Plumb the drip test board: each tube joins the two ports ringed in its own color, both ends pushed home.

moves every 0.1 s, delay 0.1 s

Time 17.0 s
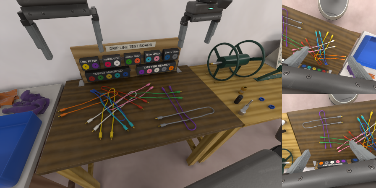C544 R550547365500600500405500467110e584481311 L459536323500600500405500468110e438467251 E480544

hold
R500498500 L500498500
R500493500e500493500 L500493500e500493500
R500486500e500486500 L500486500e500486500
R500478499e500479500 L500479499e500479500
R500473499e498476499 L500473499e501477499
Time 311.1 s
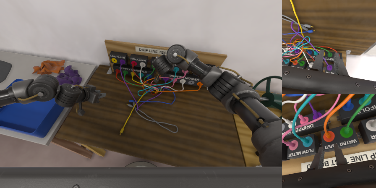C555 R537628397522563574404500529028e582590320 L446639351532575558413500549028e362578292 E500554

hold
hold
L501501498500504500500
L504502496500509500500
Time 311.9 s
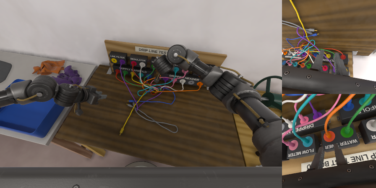C555 R537628397522563574404500529028e582589320 L448641349542575550424500565028e360578290 E500554

L509505491500522500500
L508506491499521500500
L508505491499521501500
L508506491499521501500
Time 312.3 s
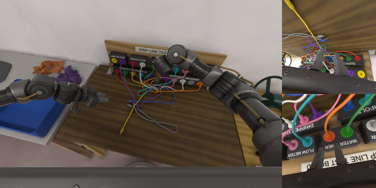C555 R537628397522563574404500529028e582589320 L451643345555576536445500584028e360578290 E500554

L509505491500521501500
L508506490499521501500
L508505490500521501500e508495513
L508506490500521501500
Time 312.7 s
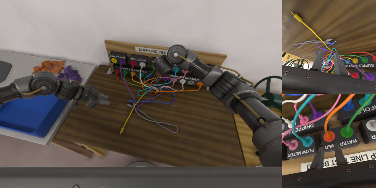C555 R537628397522563574404500529028e582589320 L454645342561577521467500595028e362578292 E500554

L508506490500521501500
L508506490499522501500
L508505491499521501500
L507505491500521501500
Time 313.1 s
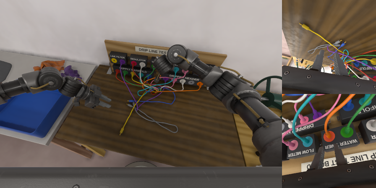C555 R537628397522563574404500529028e582589320 L457647338563577503495500600028e366576298 E500554

L507506490500521501500
L507506490500522501500
L508505490500521501500
L507505491500521501500
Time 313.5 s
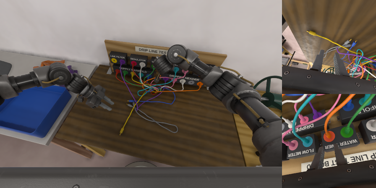C555 R537628397522563574404500529028e582589320 L460649335561578485524500597028e373576305 E500554

L507506490500521501500
L507506490500521501500
L507505491501521501500
L507505491501522501500
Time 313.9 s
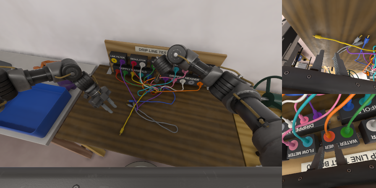C555 R537628397522563574404500529028e582589320 L462651331553579469550500587028e382574313 E500554

L506505491501522501500e530491520
L506506490501521501500e530491519
L506506491501521501500
L506506490500521501500
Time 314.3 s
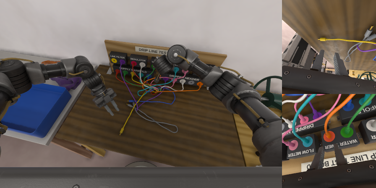C555 R537628397522563574404500529028e582589320 L465654327540580455575500566028e396571321 E500554

L507505491501521501500
L507505490501521501500
L507505491501521500500
L506506491501521500500
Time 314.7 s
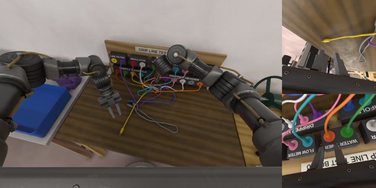C555 R537628397522563574404500529028e582589320 L467656323525581447590500543028e409569326 E500554

L505506491501521501500
L505506491501521501500
L506506492501521500500
L506507491501521500500
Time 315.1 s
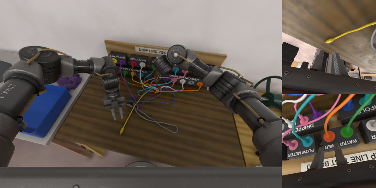C555 R537628397522563574404500529028e582589320 L469658320510581443599500516028e422568329 E500554

L506509491501518500500
L504511491501514500500
L501513492500508500500
L500513493500504500500
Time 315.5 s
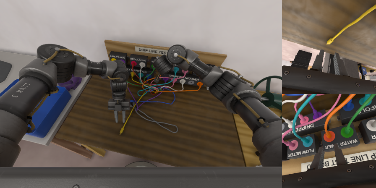C555 R537628397522563574404500529028e582589320 L471662317498582443600500496028e430568330 E500554

L499510496
L500504499
hold
hold
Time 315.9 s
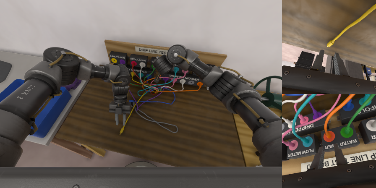C555 R537628397522563574404500529028e582589320 L471665315496582443600500492028e432571329 E500554

hold
L500511495500501500506
L500522490500503500500
L500530488
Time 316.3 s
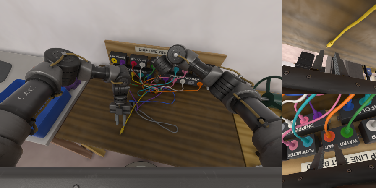C555 R537628397522563574404500529028e582589320 L471667314495582443600500491030e432571329 E500554

L501528492500502500500
L500524495
L500517497
L499509498
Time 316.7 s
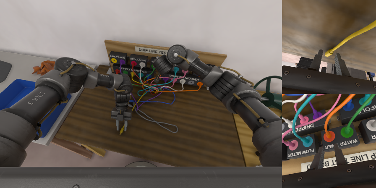C555 R537628397522563574404500529028e582589320 L471678311494582443599500489034e436579327 E500554

hold
hold
L500500500500500500466
hold
hold
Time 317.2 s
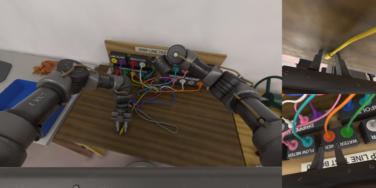C555 R537628397522563574404500529028e582589320 L471679311494582443599500489030e436580327 E500554

hold
hold
hold
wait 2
R503500493499496500500e508507495 L500489501
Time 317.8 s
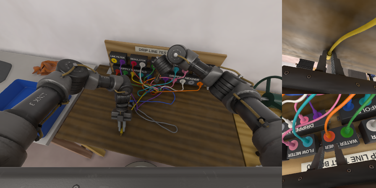C555 R537628397522563574404500529028e582589320 L471679311494582443599500489014e436580327 E500554

R506500485498492500500e517512491 L498476504500498500500
R511501475496487501500e528513486 L492461511500493500500
R513501468495483501500e537508484 L487454517500487500500
R514501464494481500500e545498486 L483459521500482500500
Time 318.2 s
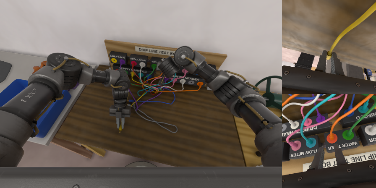C555 R540628389510567574401500514028e591593316 L469667315498582443600500497014e427572329 E500554

R513501464494480500500e549486487 L483469522500479500500
R512501465494480500500e550478487 L485480522499478500500
R511503465494480500500e549475485 L488484523500478500500
R508506466494480499500e543478484 L490488522500478500500
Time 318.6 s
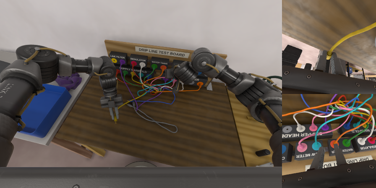C555 R544628377494571570400500491028e605589312 L464658322512582444598500521014e416567328 E500554

R505507468494480499500e535488482 L490488522500478500500
R499508470494479499500e527496482 L488489522500478500500
R496510472495479499500 L488489523500478500500
R494511474496479498500 L489489522500478500500
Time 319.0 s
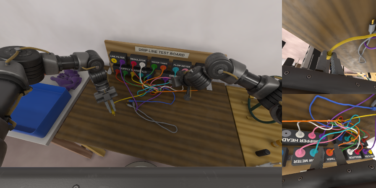C555 R545631365477576561406500465028e619584305 L460653331528582450587500549014e405566326 E500554

R494512474496480498500 L491490521500478500500
R493511474496480498500 L492490521500478500500
R493511474496480498500 L493491520500478500500
R494509478497483498500 L495492519500478500500
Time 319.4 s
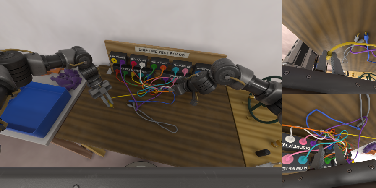C555 R542636354464580547421500439028e625586299 L456649341543582461567500574014e393566321 E500554

R496508482498486499500 L496493518500478500500
R497506487498490499500 L497493517500478500500e479502487
R497504491499493499500 L498493516501478500500
L498492516500478500500
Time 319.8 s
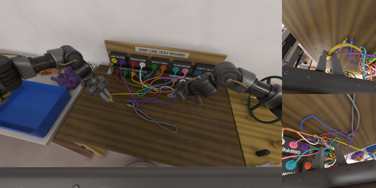C555 R541639349459582540431500428028e627586297 L455647346551582473547500588014e387567318 E500554

R499501498 L497493517500478500500
L497493517500478500500
L497494517501478501500
L497493516500478501500
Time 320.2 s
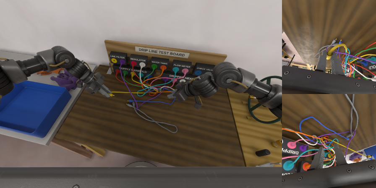C555 R541639348458582539432500427028e627586297 L455644353557582489519500598014e380569313 E500554

L497493516500478500500
L497493517500478500500
L497494517501478500500
L496493517501478501500
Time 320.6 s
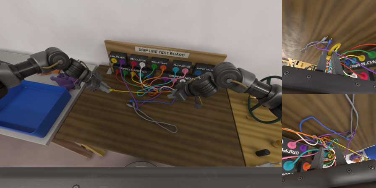C555 R541639348458582539432500427028e626586297 L454641360557582508486500599014e375571308 E500554

L496493517500478501500
L496494519500478500500
L496495521500478500500e500500500
L495496523500478500500e502499502
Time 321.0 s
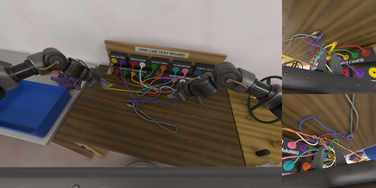C555 R541639348458582539432500427028e626586297 L452639368553582524458501591014e374573307 E500554

L495496524500478501500
L495497525500478501500
L495497525501478501500
L494497525500478501500
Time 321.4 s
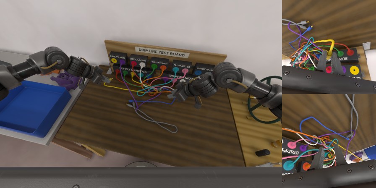C555 R541639348458582539432500427028e626586297 L451638376545582536437501577014e375573308 E500554

L494497525500478501500
L494497525500478501500
L495497525501478501500
L495497526501479500500
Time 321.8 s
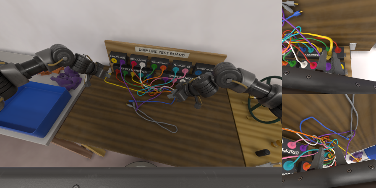C555 R541639348458582539432500427028e627586297 L449637386532582547417500556014e380574311 E500554

L495498528500479500500
L498501536500480500500e531497520
L502504545500482501500
L505508545500487501500
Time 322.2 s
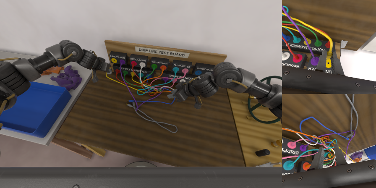C555 R541639348458582539432500427028e627586297 L448637398519582555405501531014e388574317 E500554

L506508539500493501500
L505506528
L503503519
L501502509
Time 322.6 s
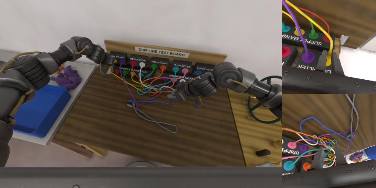C555 R541639348458582539432500427028e626586297 L450640412513582556402500522014e403573324 E500554

hold
hold
L500500500500500500500
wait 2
L500500502
